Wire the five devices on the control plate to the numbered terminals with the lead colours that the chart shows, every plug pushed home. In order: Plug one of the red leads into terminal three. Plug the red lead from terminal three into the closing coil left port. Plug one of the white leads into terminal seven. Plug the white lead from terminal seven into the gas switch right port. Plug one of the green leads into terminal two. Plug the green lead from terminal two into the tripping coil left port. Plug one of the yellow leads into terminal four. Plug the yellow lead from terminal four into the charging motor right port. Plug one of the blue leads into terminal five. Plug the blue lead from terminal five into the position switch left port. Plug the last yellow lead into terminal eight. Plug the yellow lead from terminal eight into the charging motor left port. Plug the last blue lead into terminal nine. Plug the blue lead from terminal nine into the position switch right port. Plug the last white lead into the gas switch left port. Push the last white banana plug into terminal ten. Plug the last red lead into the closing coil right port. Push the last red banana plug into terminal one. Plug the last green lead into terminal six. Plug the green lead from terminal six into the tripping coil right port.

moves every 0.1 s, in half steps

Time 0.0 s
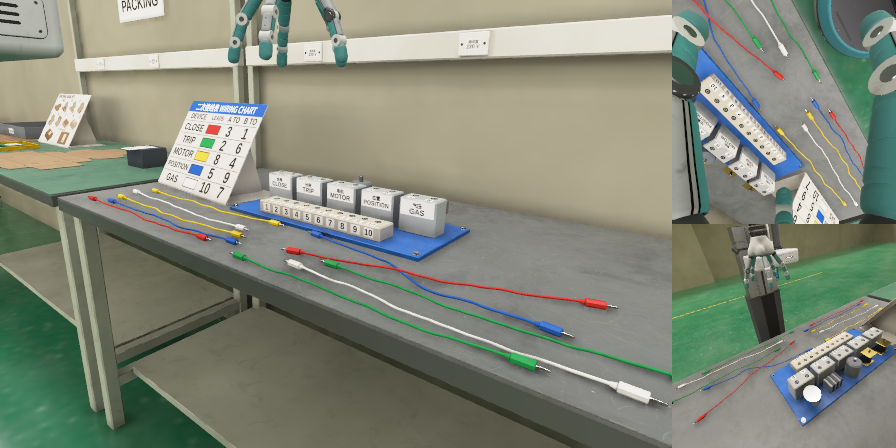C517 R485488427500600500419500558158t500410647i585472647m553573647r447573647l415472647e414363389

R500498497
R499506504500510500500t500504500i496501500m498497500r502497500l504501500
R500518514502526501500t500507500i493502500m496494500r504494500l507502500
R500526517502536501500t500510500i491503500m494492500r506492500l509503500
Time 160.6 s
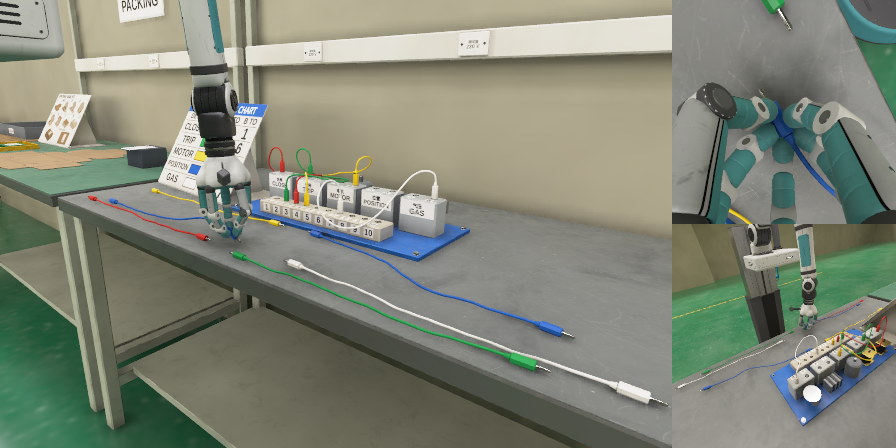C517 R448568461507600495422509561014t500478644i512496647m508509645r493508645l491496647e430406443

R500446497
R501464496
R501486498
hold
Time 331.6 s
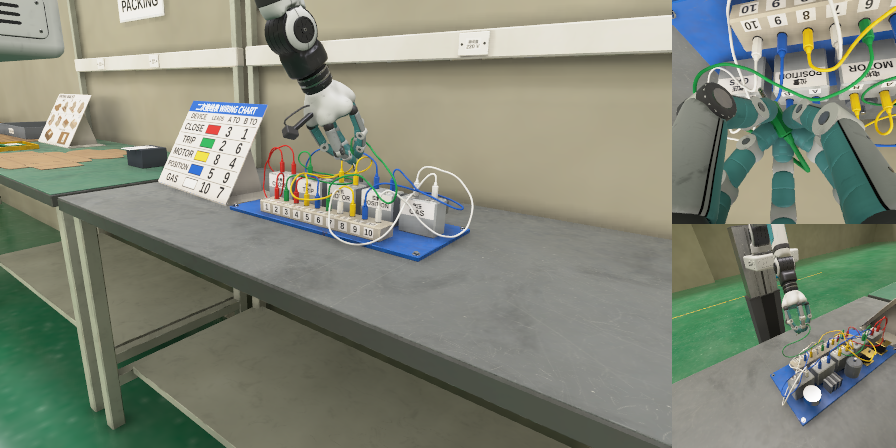C517 R509529472544582536514453587014t500478644i511496647m508509646r493508646l490496647e442389416

R465484593527508500500
R466486596529508501500
R466490596532508500500
R467494594534508500500
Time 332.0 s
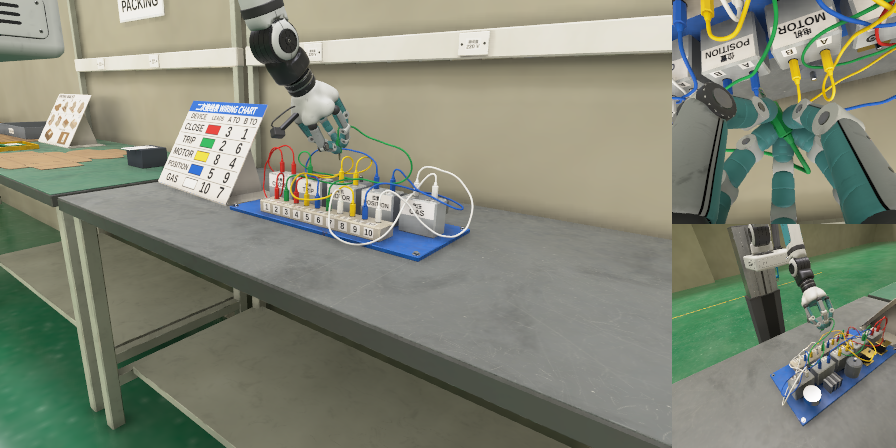C517 R502526493547573550520436574014t500478644i511496647m508509646r493508646l490496647e438392425

R469496596536508501500
R470502594537506504500
R473508593537506504500
R476524581533506506500
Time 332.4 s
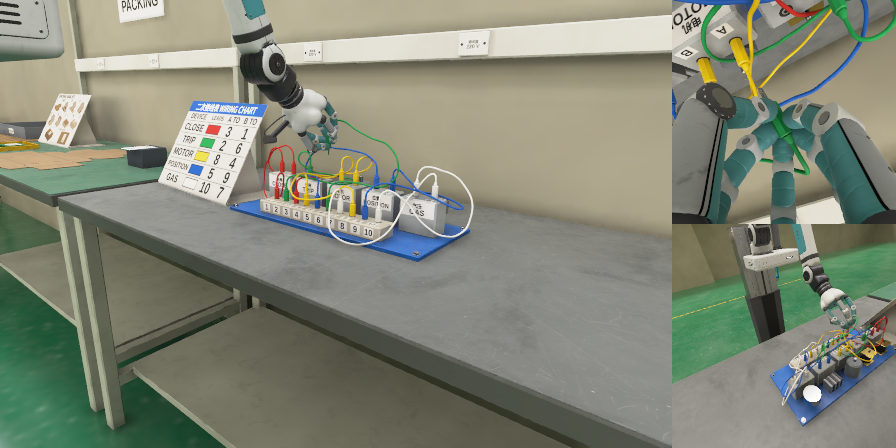C517 R495528515549559565526419554014t500478644i511496647m508509646r493508646l490496647e435400434

R481540565529506508500
R487552540520504507500
R493554520512504504500
R497546508505502503500
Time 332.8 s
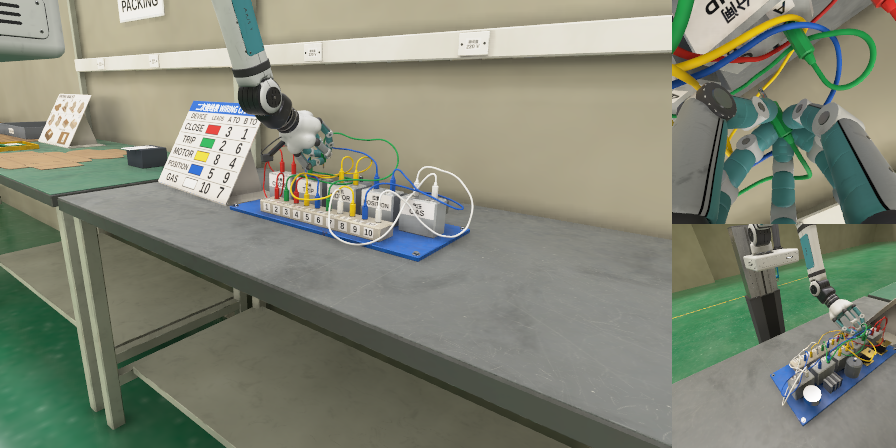C517 R493538523549552570531415542014t500478644i511496647m508509646r493508646l490496647e436413442

R498534503500500503500
R498518499
hold
hold
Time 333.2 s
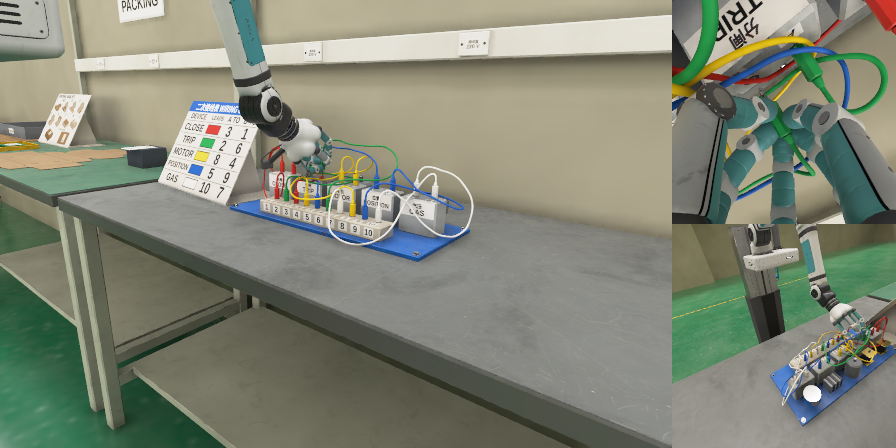C517 R493542524548553570532415542014t500478644i511496647m508509646r493508646l490496647e437417444

hold
hold
R505498493
R507500490
R506506492499498502500
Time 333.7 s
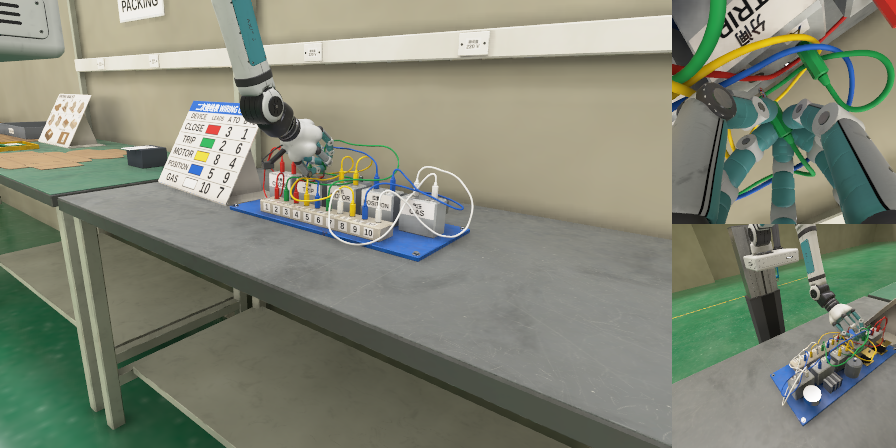C517 R493542523548553570532415543014t500478644i511496647m508509646r493508646l490496647e437417443

R502510497
R500508497502500501500
hold
R496500499
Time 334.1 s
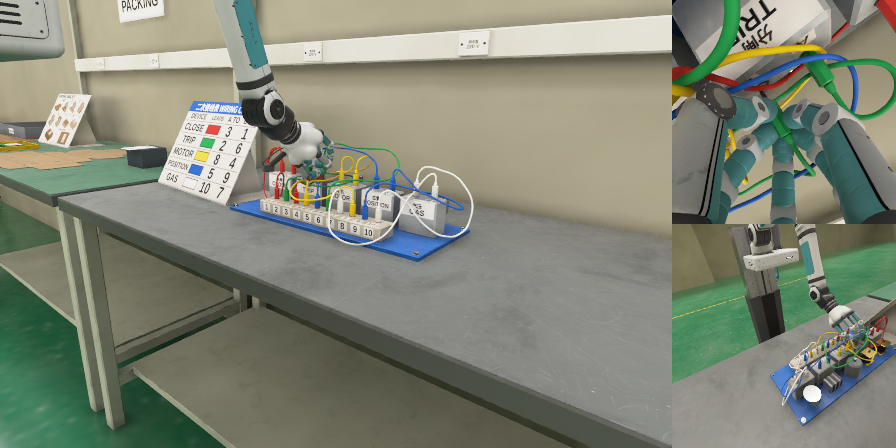C517 R493544523547554570533416543014t500478644i511496647m508509646r493508646l490496647e438418443

R490498500
R486498502
R485498504
R485498504
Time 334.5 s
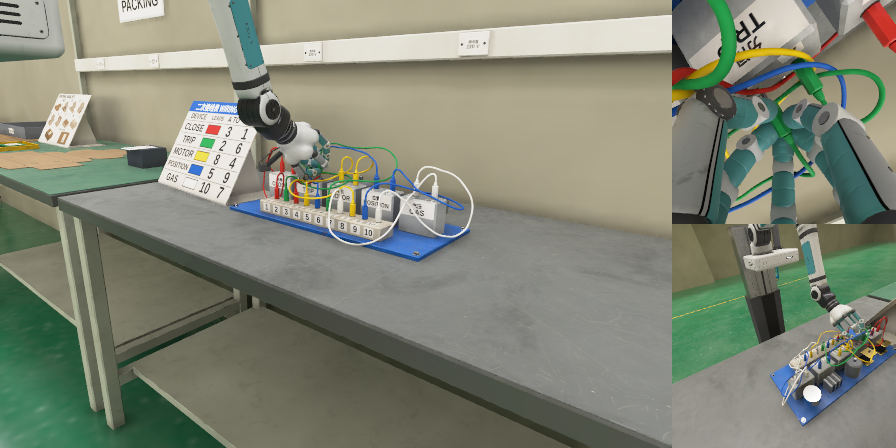C517 R491544524547554570533416543014t500478644i511496647m508509646r493508646l490496647e437418444

R488498503
R492492501
R500486497
R513486492
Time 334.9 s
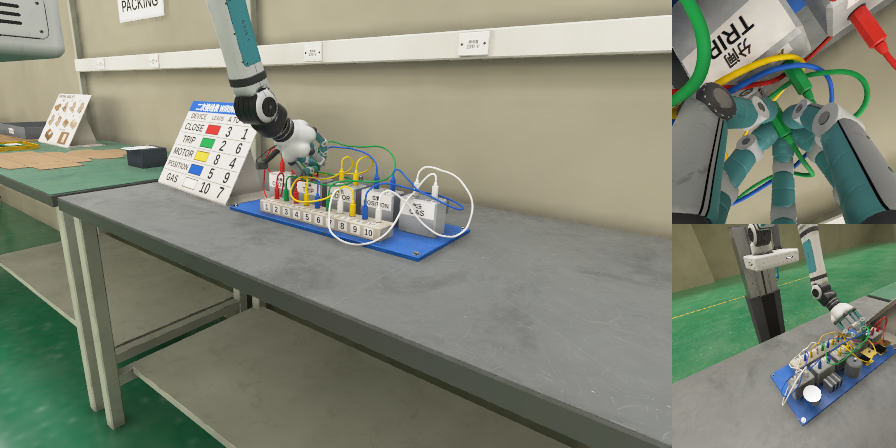C517 R490542525547554570533416543014t500478644i511496647m508509646r493508646l490496647e435417444

R524490487
R519494491
R508496496
hold
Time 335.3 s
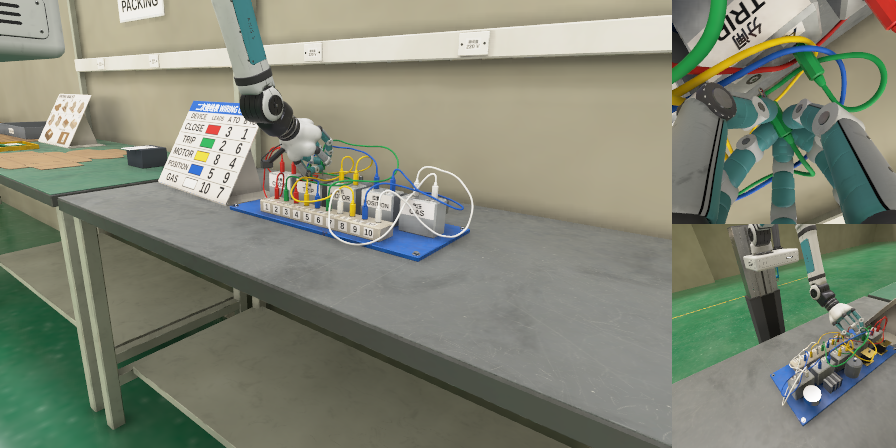C517 R493542523547554570533416543014t500478644i511496647m508509646r493508646l490496647e437416443

hold
hold
hold
R501496496
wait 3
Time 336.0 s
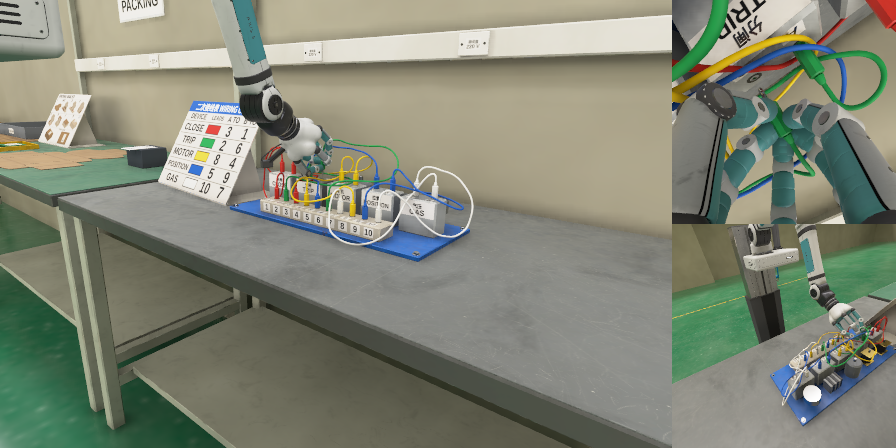C517 R493541523547554570533416543014t500478644i511496647m508509646r493508646l490496647e437416443

R500504500498498496500
R500510500497498493500
R500512500
R500512497
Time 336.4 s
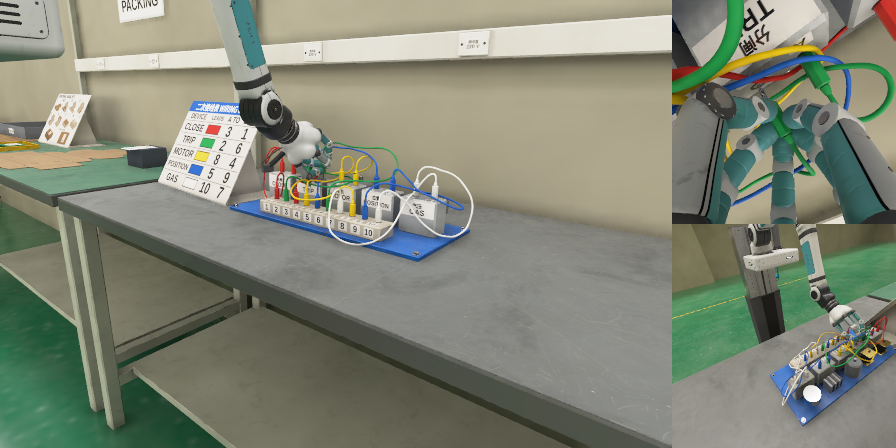C517 R493544524548553570530415544014t500478644i511496647m508509646r493508646l490496647e437418444

R500510497
R501510498
R501508498
hold
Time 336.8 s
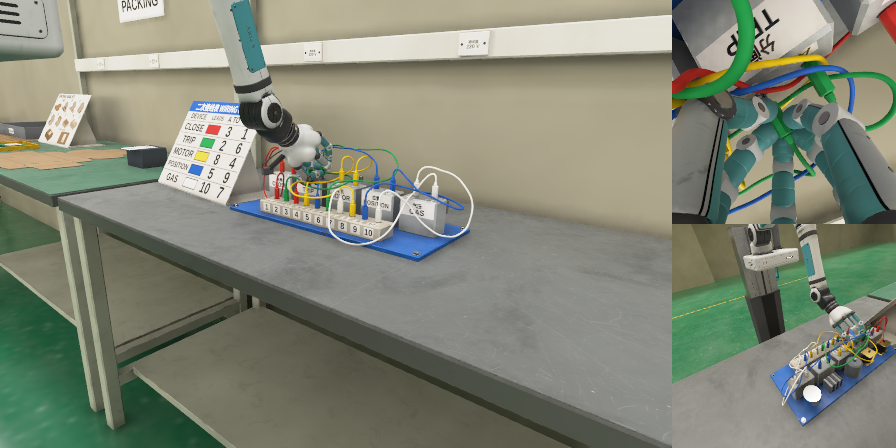C517 R493545524548553570530415544014t500478644i511496647m508509646r493508646l490496647e437420444

hold
hold
R501506496497500500500
R501510496492500504500
R500510497482500512500
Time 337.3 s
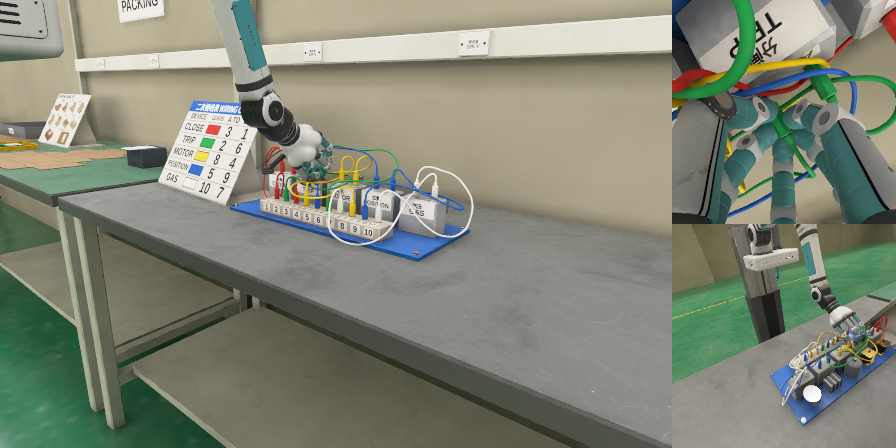C517 R493546524547557567532418548014t500478644i511496647m508509646r493508646l490496647e437419444

R501506496474500519500
R499500494469500522500
R499502494467500523500
R500498497473500517500
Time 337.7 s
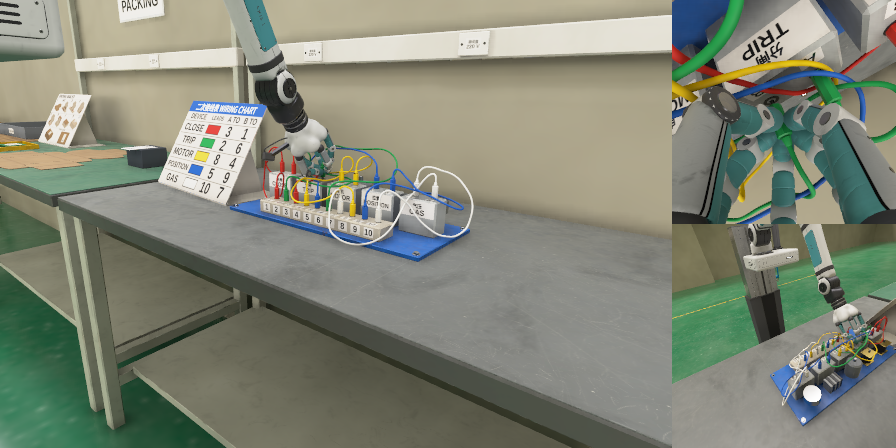C517 R493547524536577553543436564007t500485641i511497646m507508645r494507645l490497647e436415443

R498500499481500513500t500512493
R500500497483500510500l535511470
R502500494483502510500
R498506496491500506500
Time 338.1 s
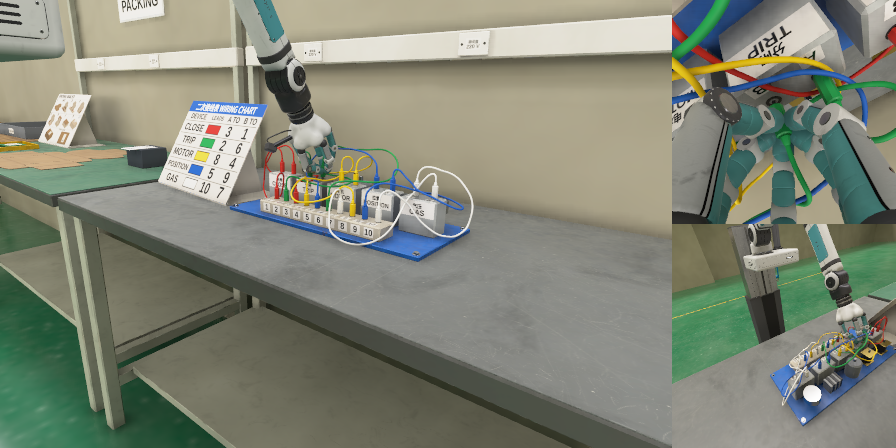C517 R493547524531585543547447570006t500486641i511497646m506507645r494507645l490497647e436415443

R496514495503500500500r519475474
R497522493508500496500
R501526496505500496500
R500526497
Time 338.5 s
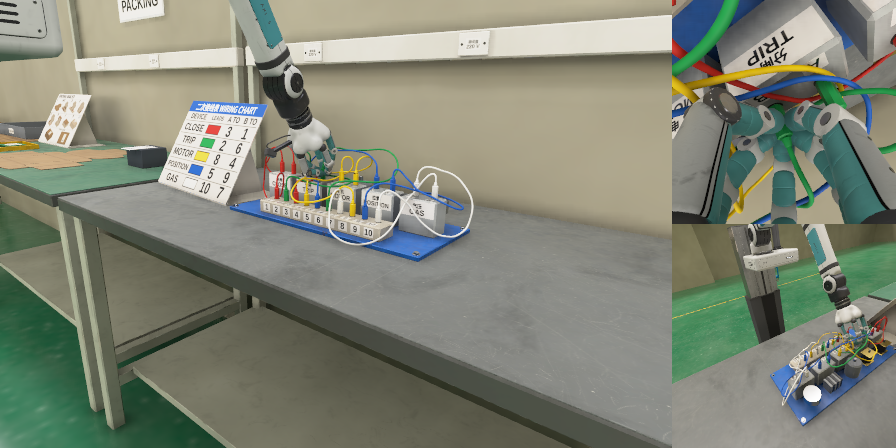C517 R493548524533582547545442568006t500486640i511498646m506508645r494508645l490498647e436417444

R500518497
hold
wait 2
R501510498t500508496i475507482m486481483r514481483l526508481
R501500498t500502499i492502496m495494496r505494496l508502496
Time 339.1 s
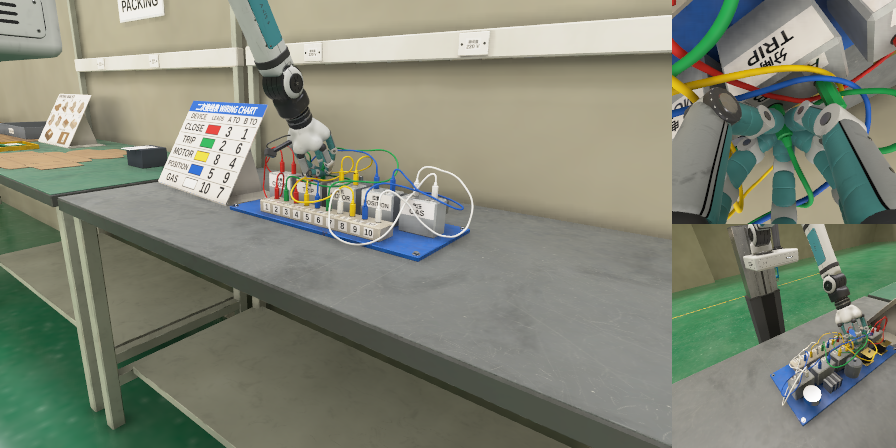C517 R493548524533582547545443568006t500486640i511498646m506508645r494508645l490498647e436417444

R501498498t500499500i500501500m500500501r500501500l500501500
Ri501500500m500501500l500500499
R500498497m500500499r500500499l500500499
R501494496t500499500i500500499l500500499
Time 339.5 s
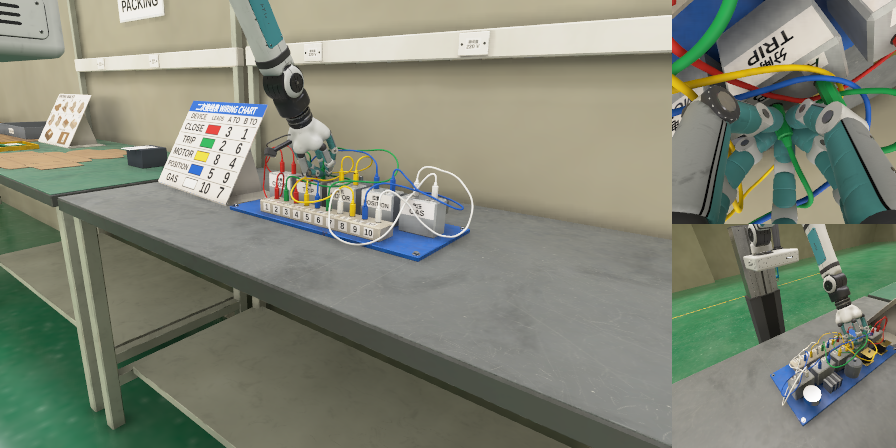C517 R493548524533582546546443569011t500485640i514497647m507510646r493510646l487497648e436416444

R499488494m500499499r500499499
R497478490t500499500m500499499r500499499
R492466484t500495501i503499499m503503499r497503500l497499500
R488454479t500488504i510496499m507509500r493509500l492497500
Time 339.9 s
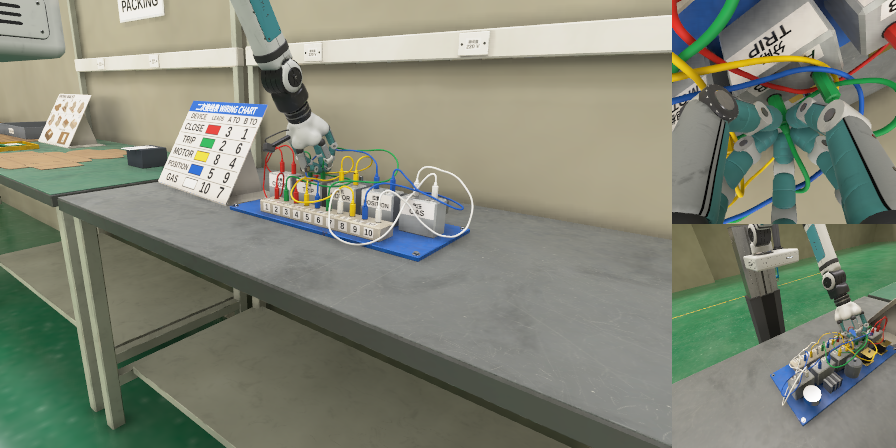C517 R492544523533582546546443568013t500483641i514497646m508511646r492511646l487496647e435412442

R483440473t500487504i512495499m508512500r491512500l489496499
R476430465t500491504i509495501m507510501l489496500
R470422456i505497501m503505501r496506501
R466420448r499502501l496498500
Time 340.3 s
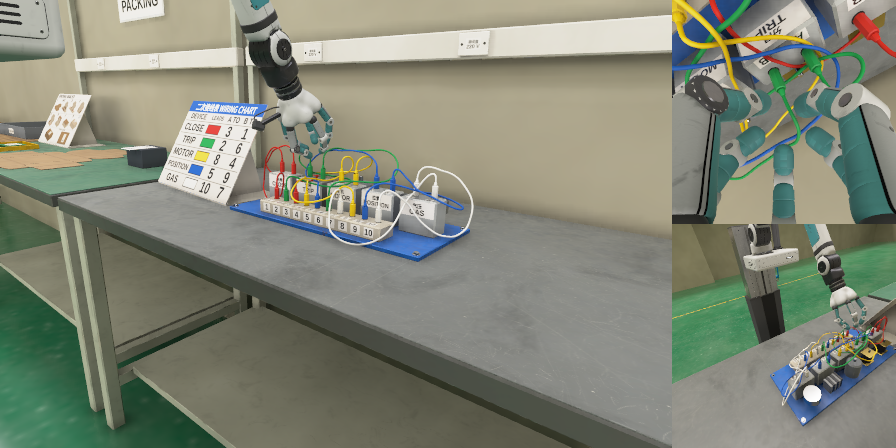C517 R487530516533582547545443568040t500470646i525492646m516522646r484522646l475492647e431397436

R464422444t500500501
R462428443t500501501
R466440448t500502500
R471454457t500503500
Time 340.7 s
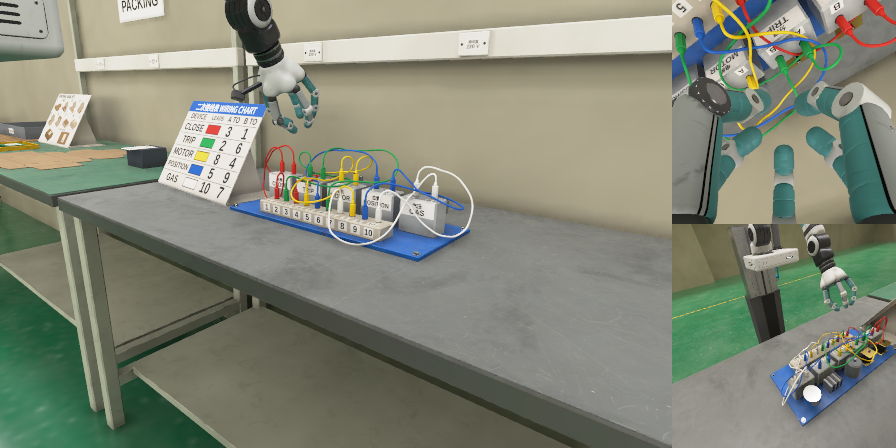C517 R479515504533582547545443568040t500471647i526492646m516522647r484522647l474491646e423382425

R479466468
R486476475
R493488485
hold
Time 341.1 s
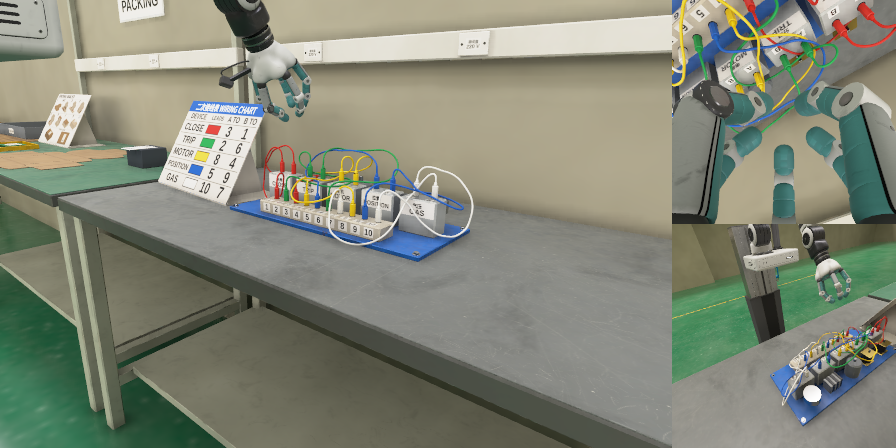C517 R476510499533582547545443568039t500473647i526492646m516522647r484522647l474491646e420377420

hold
R500498497
hold
hold
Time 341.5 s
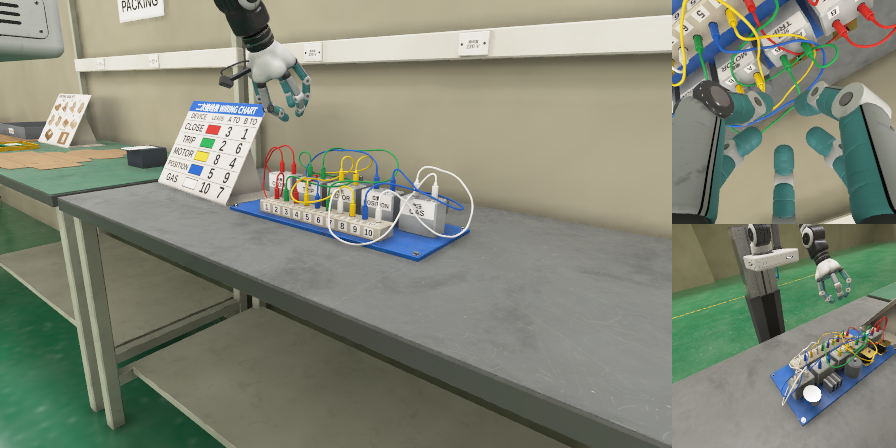C517 R476510499533582546546443568039t500473647i526492646m516522647r484522647l474491646e420377420

hold
hold
hold
hold
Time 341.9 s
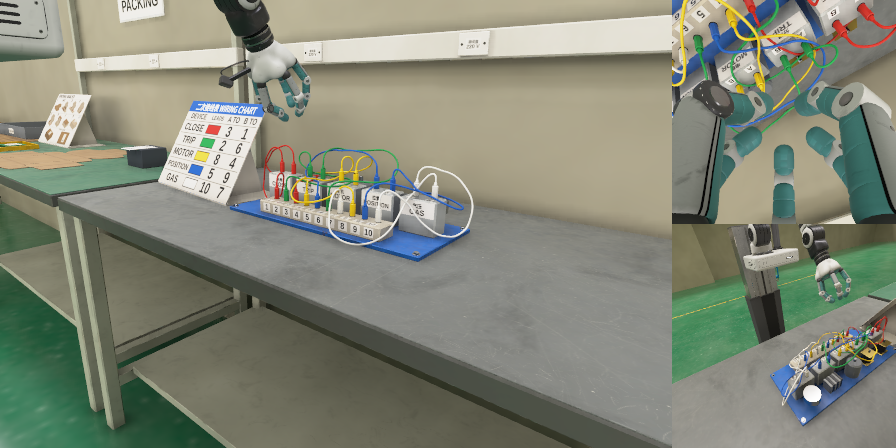C517 R476510499533582546546443568039t500473647i526492646m516522647r484522647l474491646e420377420

hold
hold
hold
hold
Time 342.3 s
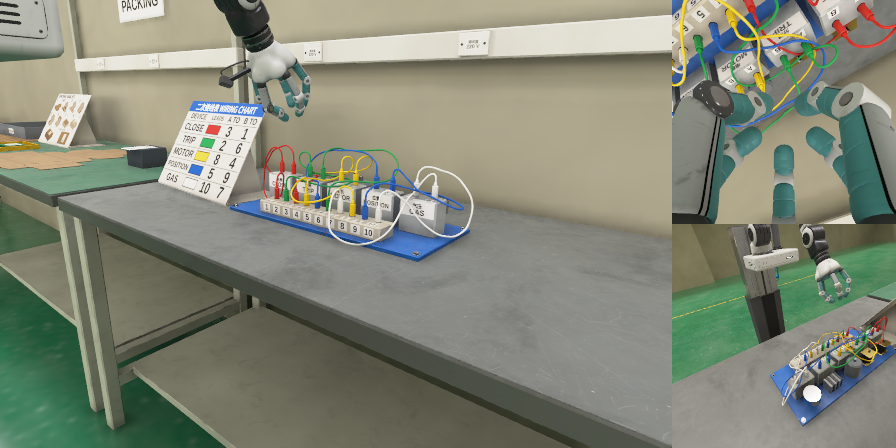C517 R476510499533582546546443568039t500473647i526492646m516522647r484522647l474491646e420377420

done
